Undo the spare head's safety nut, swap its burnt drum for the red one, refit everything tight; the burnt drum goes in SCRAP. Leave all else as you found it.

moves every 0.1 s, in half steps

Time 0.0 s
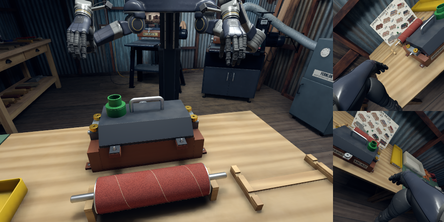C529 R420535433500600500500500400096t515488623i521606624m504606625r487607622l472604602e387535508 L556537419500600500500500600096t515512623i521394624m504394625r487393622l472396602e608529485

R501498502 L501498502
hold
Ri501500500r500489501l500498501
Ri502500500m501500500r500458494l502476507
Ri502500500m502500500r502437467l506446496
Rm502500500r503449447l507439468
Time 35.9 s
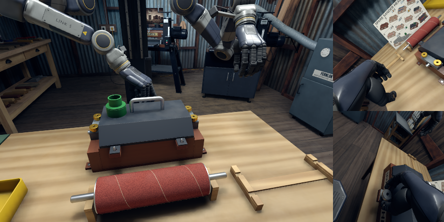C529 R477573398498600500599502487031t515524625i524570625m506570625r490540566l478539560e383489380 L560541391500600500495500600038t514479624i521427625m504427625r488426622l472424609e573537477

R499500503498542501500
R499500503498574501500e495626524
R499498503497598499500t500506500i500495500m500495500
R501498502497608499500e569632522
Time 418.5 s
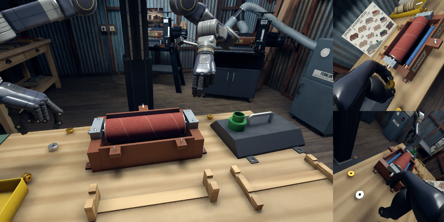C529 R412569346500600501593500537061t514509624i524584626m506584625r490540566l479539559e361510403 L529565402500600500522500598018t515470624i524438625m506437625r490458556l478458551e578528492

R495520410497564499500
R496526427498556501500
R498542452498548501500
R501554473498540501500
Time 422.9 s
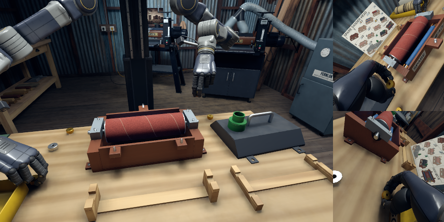C529 R411595328500600500600500495021t515528625i524564625m506564625r490540566l479539559e373522398 L529565402500600500522500598018t516470624i524438625m506437625r490457556l478458551e578528492

R499502503t500501500i499500500m500499500
Rt500507498i499498499m500498499r500500499l500500499e500494496
Rt501514496i499495498m500495497r500500497l500500498
Rt501517495i499492498m500493497l501500497
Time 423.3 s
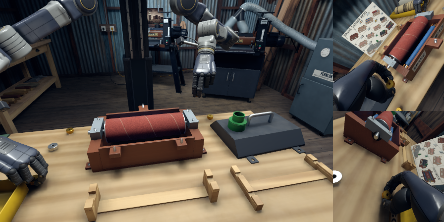C529 R411596328500600500600500495019t515529624i523564625m506563625r490540564l479539558e372522398 L529565402500600500522500598018t516470624i524438625m506437625r490457556l478458551e578528492

R499498503r500500497
R499482503t501516495i499492498m499492497r500500497l501501497
R500460504t502516495
R507430515500494500500r500500497l500500498
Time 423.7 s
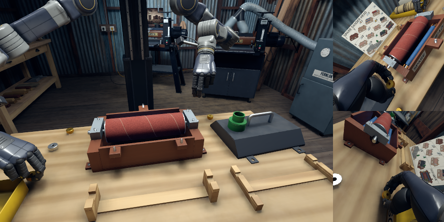C529 R411590329500600500600500495018t515530624i524563625m506563625r490540561l479540555e370520399 L529565402500600500522500598018t516470624i524438625m506437625r490457556l478458551e578528492

R515406528500484500500m500492497r500500497l500500498e466460507
R526394543500476500500e466452507
R538398555502470499500e474456505
R549414566502466499500r500501498l500501498
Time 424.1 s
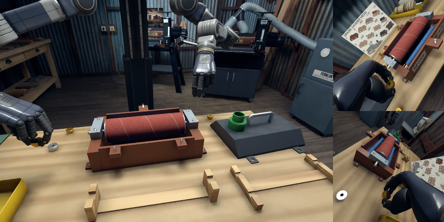C529 R418568339500600500599500515018t515530624i524563625m506563625r490540558l479540553e363511401 L529565402500600500522500598018t516470624i524438625m506437625r490457556l478458551e578528492

R559436572501460502500
R556462567501444502500
R550480557502424499500r499501499l500501499e538482457
R543490546502416499500e550478447 L497498493500492500500
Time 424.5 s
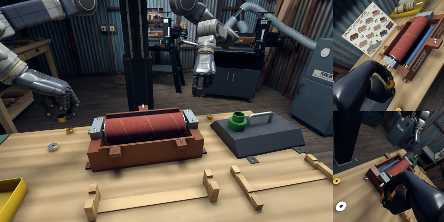C529 R429561352499600500581501559018t515530624i524563625m506563625r490541557l478541551e365507397 L529565402500600500521500598018t516470624i524438625m506437625r490457556l478458551e578528492

R540494541502416499500e558484448 L490494483500482500500
R538494540502416499500r500502499e560488453 L481492471500466500500
R537494543500414500500e562486457 L476490461500452500500
R537494543500414500500e561470459 L473488455499440498500
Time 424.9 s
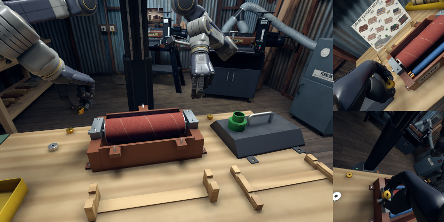C529 R438560361499600499528501596018t515530624i524563625m506563625r490543556l478541551e378503387 L525563394500600501492499600018t516470624i524438625m506437625r490457556l478458551e574538478

R539496544500416500500e562452461 L473488455499434498500
R532504538500426500500e560456467 L474490457498432501500
R524514529500434500500e557464475 L476492461498432501500e438526381
R515522518502430499500e556472479 L478502470499440498500
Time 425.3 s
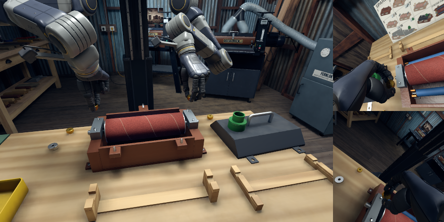C529 R444562368500600499472501596018t515530624i524563625m506563625r490543556l478541551e390494379 L520562385500600500444500583018t516470624i524438625m506437625r490457556l478458551e560548452

R507524510502424499500e554478482 L484512479499450498500
R501522506500434500500 L491520491500464500500e468510468
R500516504500452500500 L497520499500476500500
R499508503500474500500 L498512501
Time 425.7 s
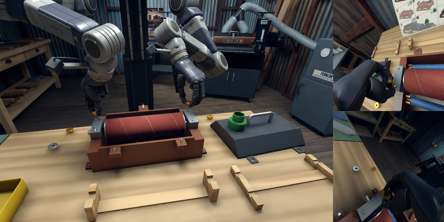C529 R445566369500600500433500575018t515530624i524563625m506563625r490543556l478541551e399491377 L519566382500600500425500566018t516470624i524438625m506437625r490457556l478458551e553550444

L497504503500498500500
hold
L500498500
L500500500
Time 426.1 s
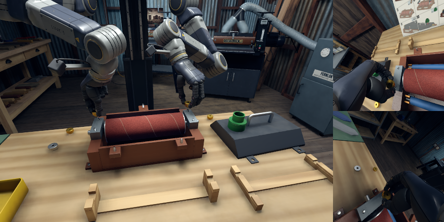C529 R445567369500600500433500574018t515530624i524563625m506563625r490543556l478541551e400491377 L519566382500600500425500566018t516470624i524438625m506437625r490457556l478458551e553550444

R503504501 L499508503
R503512501 L499516503
R501516502 L499518503
R501514502500504500500 L499516503498502501500
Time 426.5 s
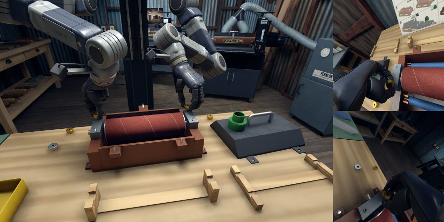C529 R445569368500600500433500574018t515530624i524564625m506563625r490543556l478541551e401493377 L518569382500600500425500567018t516470624i524438625m506437625r490457556l478458551e552551446

R500508500500532500500 L499510503498530501500e525496531
R501502502500564500500 L499502503500566500500e553484550
R501502502497590499500 L500502500500590500500
R499502503497604499500e434526523 L500502500500604500500e586450569
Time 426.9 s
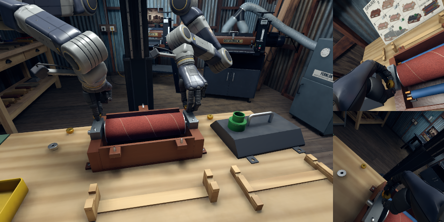C529 R445570368499600499479501598018t515530624i524563625m506563625r490543556l478541551e394496378 L519570382500600500469500595018t516471624i524438625m506438625r490457556l478458551e562548456

R498502501499610498500e424522530 L499502503500610500500
R500502500502610499500 L499502503500610500500
R498502501502604499500e416516547 L499502503501602502500
R498502501499596498500 L500502504501594502500
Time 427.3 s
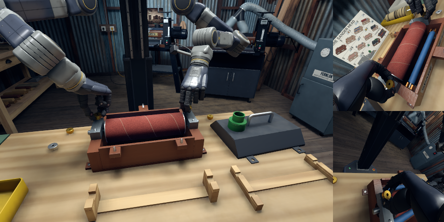C529 R445570368499600500555500584018t515530624i524563625m506562625r490543556l478541551e377500386 L519570382500600501546499589018t516470624i524438625m506438625r490457556l478458551e580530464

R499502503497592499500e425506553 L502502504500590500500
R499502503499590498500 L501502502500590500500e518456461
R499502503500590500500 L501502502501590502500
R499502503500592500500e445484553 L501502502501592502500
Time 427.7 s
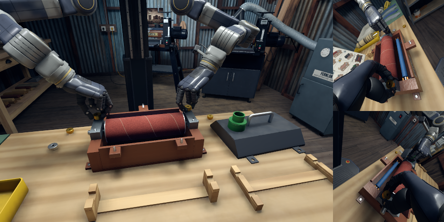C529 R445570368499600500595501531018t514530624i524563625m506562625r490543556l478541551e362501398 L519570382500600500591500541018t516470624i524438625m506438625r490457556l478458551e585519457

R498502501500594500500 L500502500500594500500
R499502503499582498500e471452528 L500502500500580500500
R499502503499562498500e492438506 L501500502501560502500t500482494i498510497m500507497
R499502503500548500500 L501500502500550500500
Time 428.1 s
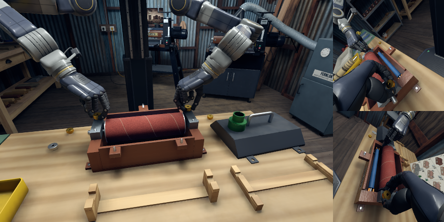C529 R445570368500600501597500477018t514530624i524563625m506562625r490543556l478541551e355490404 L519570382499600500599501489018t516470624i524438625m507438625r490457556l478458551e582517443

R499502503498544501500e510442489 L500502500502548499500e482486451
R500502504500546500500t504515496i498492498m500493498e505470496 L500502500502546499500
R500502504502548499500e493518508 L500502500500548500500
R500502504500550500500 L500500500499550498500
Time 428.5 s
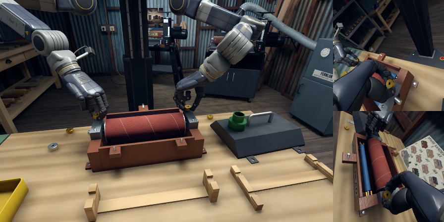C529 R445570369500600501584501445018t515530624i523563625m506563625r490543556l478541551e355484404 L519570382499600500589501454018t516470624i524437626m507437625r490457556l478458551e578514434

R500502504500552500500 L500500500499552498500
R500502504500554500500 L500502500500554500500
R502504504501568502500 L500502500500568500500e462480440
R502502504501592502500 L500502500499590498500
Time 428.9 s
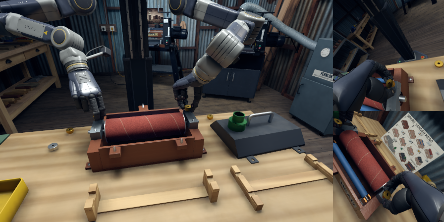C529 R445570369500600501549501413018t515530624i523563625m506563625r490543556l478541551e354504409 L519570382499600500558500418018t516470624i524437626m507437625r490457556l478458551e572511423

R502502504500606500500e566616472 L498502501499606498500e440458426
R502502504500610500500e592594452 L498502501499610498500e439434429
R502502504498604501500e602570445 L500500500499604498500e443434442
R502502504499594503500t503515496 L500500500500592500500t499484495m500507498
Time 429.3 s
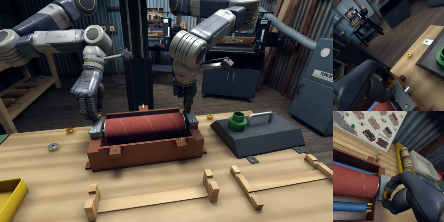C529 R445570369501600500473500404018t515530624i523563625m506562625r490543556l478541551e371525401 L519570382500600500483500401018t516470624i524437626m507437625r490457556l478458551e561499409

R502502504501544502500t501507498i500496499m500497499 L500502500502542499500t500492498i499505499m500504499
R502502504501474502500t499500500i500501500m500501500e474478505 L500502500499474498500t501500500i500499500m500501500e503504503
R502502504500424500500t500498500i500502500m500502500 L500502500499424498500t501502500i500498500m500499500
R500502504500400500500t500497500i500503500m500503500e402420540 L500502500500400500500t501503500i500497500m500498500e546522539
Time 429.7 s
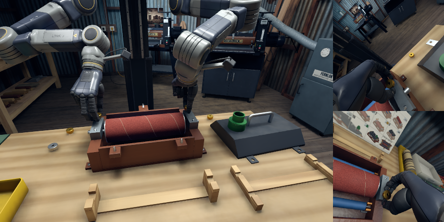C529 R445570369500600500499500400022t515528624i523565626m506565625r490543556l478541551e369523402 L519571382500600500509500400022t516472624i524435626m507435626r490457556l478458551e561499410

R499500503500392500500t500497500i500503500m500503500 L501500502500392500500t501503500i500497500m500497499
R500498504502390499500t500498500e427382533 L501498502500390500500e564522563
R500496504501408497500m500502500r500499501l500499501 L502498504500408500500
R498496501498434496500r500499502e487402495 L502498504498434501500i500498500r500500501l500500501
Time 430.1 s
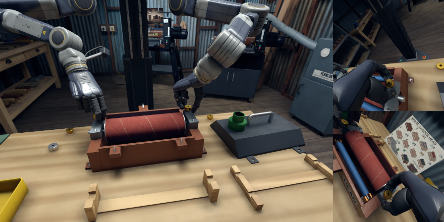C529 R445570369499600501566501425027t515526624i523568626m506568625r490542556l478541551e354500408 L519571382501600501574500433027t516474624i524432626m507432625r490457556l478458551e574504422

R498498501499450498500l500500501 L499498503498450501500r500501502l500501502
R500498500500454500500l501500501 L499498503500456500500t499500500r500503504l500501503e525504535
R500498500500456500500r500500501l501500501e526418471 L501500502501456502500t499501500i500500499r500503504l501502505
R499498498499458498500e519452483 L501500502501458502500r500501506l501501503
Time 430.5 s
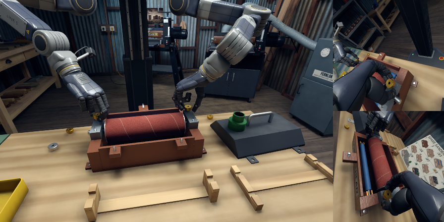C529 R444570369499600501588501452027t515526624i523568626m506568625r490542558l478541552e357481403 L519571382500600501593501462028t516474624i524431625m507432625r490460561l478460555e580505431

R499498498499460498500r500498503l500499502e498510501 L500498504500460500500i500501500r500500505
R501498502500460500500r500498504l501498503e482562515 L500498504499460498500l500500502
R500500504500460500500r500497504l500499505e485580516 L499498503498462501500r500500502
R500500504500460500500r500499503e494580511 L499500503498462501500m499499501r500500502
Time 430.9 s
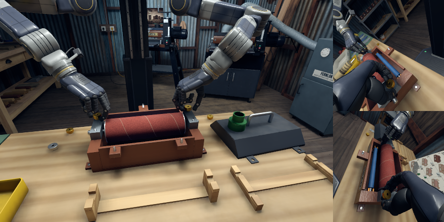C529 R444570368499600500598501480027t515526624i523568626m506568625r490539562l478539557e355489405 L519570382500600500600500492028t515475624i524432626m507432625r490460565l478460557e584506439

R501498502500450500500r500500502e504580505 L499500503500452500500l500500501
R500500500500426500500r500500502l501500502 L502500504500426500500
R501500502500410500500r500500502 L503500503499410498500l500500501e526460552
R503498503500418500500 L503500501500418500500e520442530
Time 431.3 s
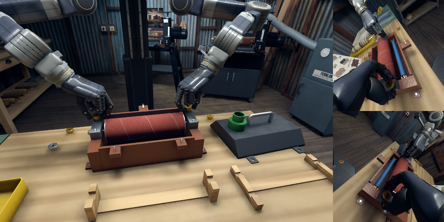C529 R445570369500600500594500535027t515526624i523568626m506568625r490539565l479539559e359503401 L519571383501600500589499546028t515475624i524432626m506431626r490460566l478460558e589502450

R502498499500432500500r500501501l500500501 L498500501499432503500l501501501
R498500501500438500500r500501501 L497500503500440500500l501501501e505482511
R499500503500438500500 L495498504500440500500e501542526
R499500503500434500500 L495498504500434500500e491598539
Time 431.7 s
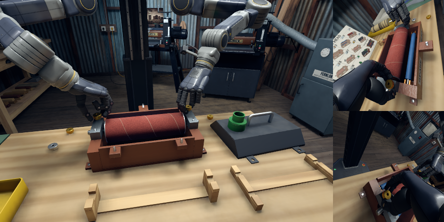C529 R445570368500600500566500575027t515526624i523568626m506568625r490540566l479539560e369504392 L518571383500600501559499581028t515475624i524432626m506431626r490460566l479461559e591500454

R501500502498432501500 L501498502500430500500
R501500502498424501500e567480454 L502498499500422500500
R501500502501410502500e580470453 L499500498499408498500
R500498500500398500500t500504500i500495500m501495500e586474457 L499498498499396498500t500496501i500506500m500506500
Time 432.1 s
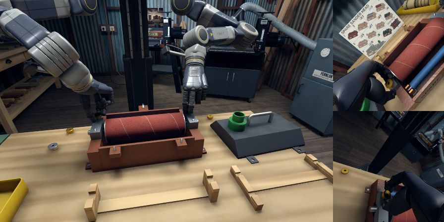C529 R445570368500600500509500600027t515526624i523568626m506568625r490540566l479539560e384500383 L518570383499600501499499600028t515475624i524432626m506432626r490460566l479461559e584522457

R500500500500392500500 L499498498499390498500t500496501
R501500502498396501500t500504500i500494500m500495500e572478474 L498500501499394498500t500495500i500506500m500506500
R501498502498408501500t500504500i500500499m499500500 L497500503501404497500t500499499i500506499m500506499
R499498503500446500500t500504499i500495499m500498499 L497502503501446497500t500497499i500502499m500502499
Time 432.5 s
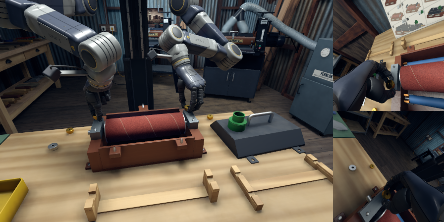C529 R445570368500600500440500580021t515529624i524566626m506564626r490540566l479539560e399495377 L518570382499600499432500573021t514473625i525438626m506437626r490460566l479461559e566540443

R498500501500514500500t501510497i499492497m500494497r500500497l500500498e496502502 L497502503501514497500t501490498i499504499m500504498r500500499l500500499
R496500502500570500500t501515495i498488497m500491496l501500497 L499500503501570497500t502484496i498506498m500507497r500500497l500500497
R496500502500598500500r500500497e445522518 L500500504502598499500t503480494i498509497m500509496
R498498501500608500500t503515495r500500497l501501497 L500500504502606499500t502481494r500500497l501500497
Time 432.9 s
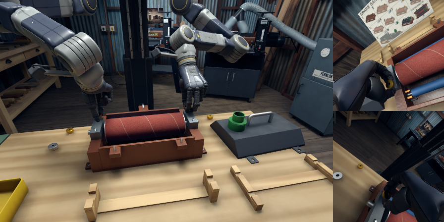C529 R445570368499600500489500599018t513530624i524563625m506563625r490540563l479539557e393498379 L518570382500600500478500598018t516470624i524438626m506437625r490460564l479461557e575534451

R498498501500610500500r500500497e419518534 L499502503500610500500r500500497l501499498e577400555
R498498501499602498500r500500497l500500498 L499500503500604500500t500482495i498510497r500500497l501499498
R499498503499586498500r500500497l500500498e429510541 L502500504501588502500r500500497l500500498
R497498503499576498500 L501500502501576502500
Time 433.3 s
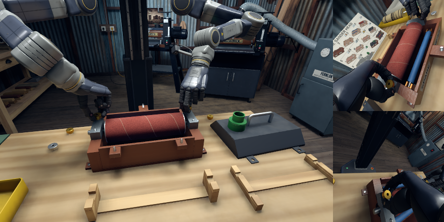C529 R445570368500600500557500582018t514530624i524564626m506563625r490540559l479540554e376501387 L519570383500600501549499587018t516470624i524438626m506437625r490460560l479460554e589511458

R497498503500570500500r500501498l500501498 L501500502501570502500t500483495r500500497l500500498
R499498503500568500500e450502540 L503500501500566500500
R499498503500566500500 L502500499500566500500
R499498503500566500500t504515496m500492498r499501498l500501498e455492542 L502500499500568500500r499499499l500499499e486544480
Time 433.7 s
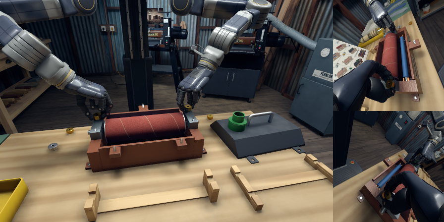C529 R445570368500600501591500542018t514530624i524564626m506563625r490541558l479541552e364502397 L519570383501600501585499553018t516470624i524438626m506437625r491460558l479460552e590500453

R499498503498578501500 L502500499500580500500
R499498503498588501500e456468544 L502500499501590502500
R498498505500578500500r500502499 L499500498501582502500t499484495r500499499l500499499
R498498505500562500500e488438508 L499498498500564500500
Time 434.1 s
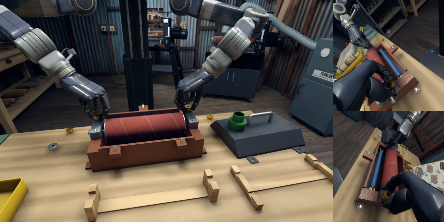C529 R444570368500600501599500485018t515530624i524564626m506563626r490542556l478542551e355496405 L519570382500600500600500496018t516470624i524438626m506437625r490459557l478459551e585508443

R500500504500552500500e506426489 L500498500500552500500
R500500504500548500500e507444490 L500500500500550500500t499483495r500498499
R501500506500546500500e497494503 L499500498500550500500
R501500508501548502500e488544517 L499498498500552500500e482502469
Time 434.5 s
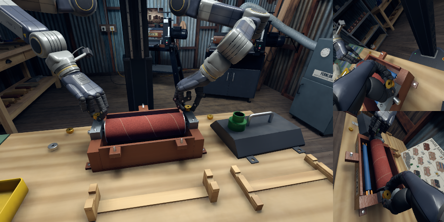C529 R444570369500600501587500450018t514530624i524563626m506563626r490543556l478542551e355486405 L519570382500600500592500460018t516470624i524438626m506437625r490457556l478458551e581508434

R501500506501552502500 L499498498500554500500e469490450
R501500506498556501500 L499500498500556500500
R502500505499562503500 L499500498499562498500e460478441
R502500505501582502500 L499500498499582498500e446470430
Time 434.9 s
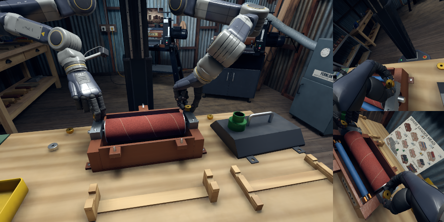C529 R444570369500600501555501417018t514530624i524563626m506563626r490543556l478542551e353504410 L519570382500600500564500423018t516470624i524438626m506437625r490457556l478458551e574505423

R502498504501602502500 L499500498500602500500
R503498503499610503500e589608458 L497500499500610500500e432476432
R504498505499606503500e603578442 L497498499500608500500
R504498505499596503500e601558448 L497498499500598500500
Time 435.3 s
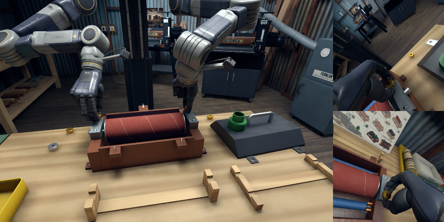C529 R445570369501600500479501402018t514530624i524563626m506563626r490543556l478542551e369525403 L519570382500600500490500400018t516469624i524437626m506437625r490457556l478458551e562499410

R504498505499578503500t505516495m499492496 L497500499500578500500t498484495
R502498505501540502500 L497498499500540500500
R502498504t503510497i499494498m500495497 Lt499490497i499507498m500507498
R502498504501498502500t500502500i500498500m501499500 L496500500499498498500t501498500i500502500m500502500
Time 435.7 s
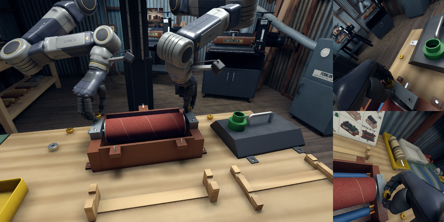C529 R445570369501600500455501411018t515530624i524564626m506563625r490543556l478542551e380532400 L519570382500600501465501406018t514470624i524438626m506436626r490457556l478458551e558497407

R502498504499496503500t499499500i500501500m501501501 L496500500499496498500t501501500i500499500m500499500
R503498503501496502500t500497500i500502500m500502500 Lt501502500i500497500m500498500
Rt500496500i500503500m500503500 Lt500503500i499496500m500497500
Rm500503500 Lt500504500i499495500m500496500r500500501l500500501
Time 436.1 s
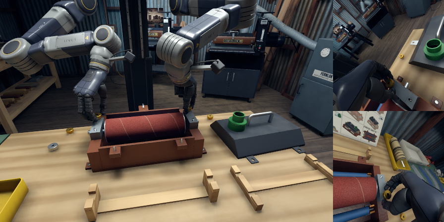C529 R445570369501600500457501410025t514527624i524567626m506567626r490543556l478542551e380532400 L518571382501600500467501406025t515472625i524433626m506433626r490457556l478458551e557497407

R499500503t500498500i500502500m500502500 L499498503i499496499m500497499r500502504l500502504
Li500498499m500499499r500501503l500501503
R499500503498490501500m500501500r500499501l500499501 L501498502498488501500i500500499r500502506l501502505
R499498503498458501500m500501499r500499502e456470509 L501498502498458501500i500501500l500500503
